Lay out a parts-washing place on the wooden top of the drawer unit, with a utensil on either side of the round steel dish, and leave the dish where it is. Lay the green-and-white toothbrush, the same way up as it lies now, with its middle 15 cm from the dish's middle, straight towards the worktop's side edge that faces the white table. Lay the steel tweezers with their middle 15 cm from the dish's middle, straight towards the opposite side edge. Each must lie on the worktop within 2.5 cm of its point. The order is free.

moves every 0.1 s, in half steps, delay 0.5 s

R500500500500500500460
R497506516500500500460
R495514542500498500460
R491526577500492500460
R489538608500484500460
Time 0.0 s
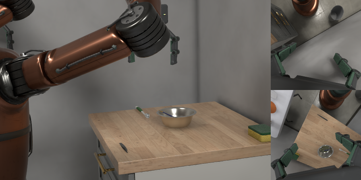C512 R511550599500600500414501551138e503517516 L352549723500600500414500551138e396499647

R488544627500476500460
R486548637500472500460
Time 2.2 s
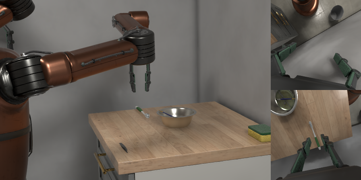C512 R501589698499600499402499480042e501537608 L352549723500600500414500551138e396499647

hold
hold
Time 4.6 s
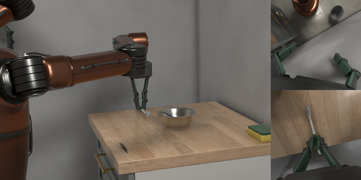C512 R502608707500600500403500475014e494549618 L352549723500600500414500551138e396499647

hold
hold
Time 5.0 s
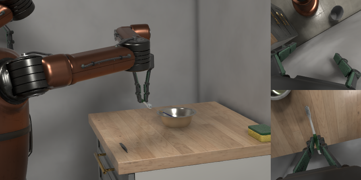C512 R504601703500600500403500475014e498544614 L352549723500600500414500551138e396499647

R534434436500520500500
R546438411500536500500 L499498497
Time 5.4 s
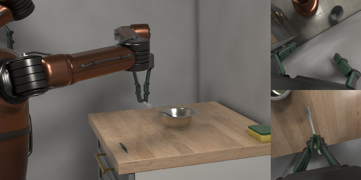C512 R504600703500600500403500475014e497544614 L352549723500600500414500551138e396499647

R567490372499566502500
R568498370499568502500
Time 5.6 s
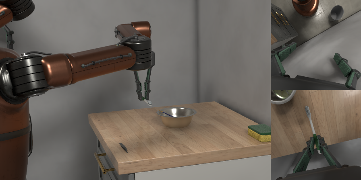C512 R505596701501600500403501477014e499543612 L352549723500600500414500551138e396499647

R568498370497570501500
R568500370497570501500
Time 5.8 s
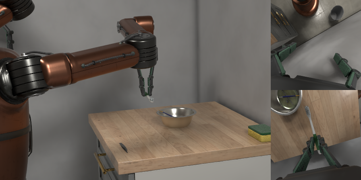C512 R509591693501600501401501487014e503540607 L352549723500600500414500551138e396499647

R568498370497570501500
R568498370499570502500e517478377
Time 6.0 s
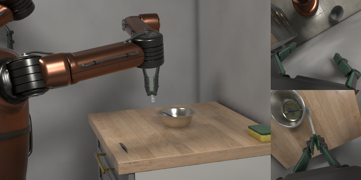C512 R514590684501600501400501504014e508539597 L352549723500600500414500551138e396499647

R568498370499570502500
R568498370500570500500
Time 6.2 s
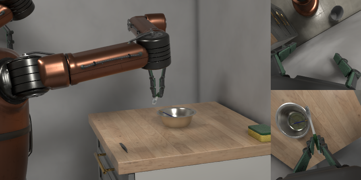C512 R520590674501600501403501522014e512538587 L352549723500600500414500551138e396499647

R568498370500570500500
R567500372500570500500
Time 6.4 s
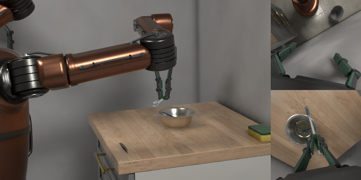C512 R525590663501600500409501541014e515537577 L352549723500600500414500551138e396499647

R563518377500568500500
R558542388497566501500
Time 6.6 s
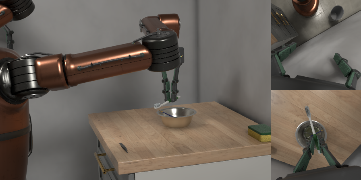C512 R531590653500600500418500558014e517536567 L352549723500600500414500551138e396499647

R545572413498552499500
R532592440498538499500
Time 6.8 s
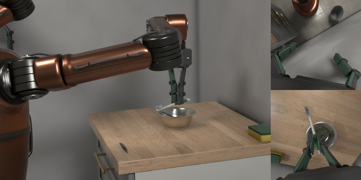C512 R536590643500600500431500572014e517534558 L352549723500600500414500551138e396499647

R517592466
R507580483
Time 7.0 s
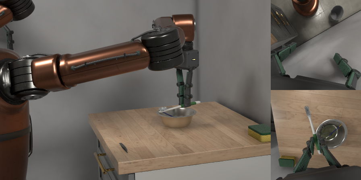C512 R541590633500600501446500584014e516533548 L352549723500600500414500551138e396499647

R502560494
R500542500
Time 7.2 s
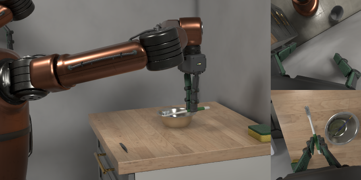C512 R546593624500600500463500593014e515531541 L352549723500600500414500551138e396499647

R500524500
hold
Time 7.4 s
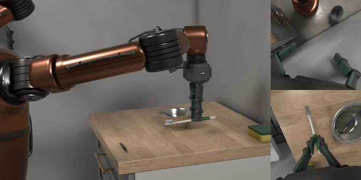C512 R549601619500600500472500596014e515532537 L352549723500600500414500551138e396499647

R498504499
R498500499
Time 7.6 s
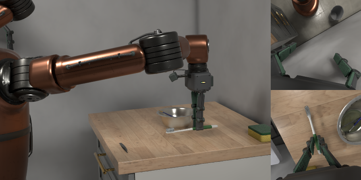C512 R549607618500600499474501597014e515534535 L352549723500600500414500551138e396499647

hold
hold
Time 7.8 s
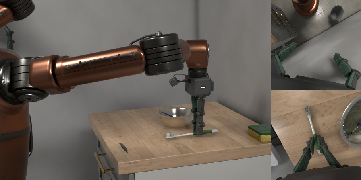C512 R549611618501600500474501597014e515535535 L352549723500600500414500551138e396499647

R500498500500502500512
hold
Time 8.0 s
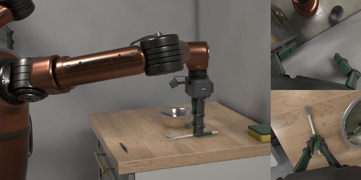C512 R549612618501600500474500597014e515535535 L352549723500600500414500551138e396499647

hold
hold
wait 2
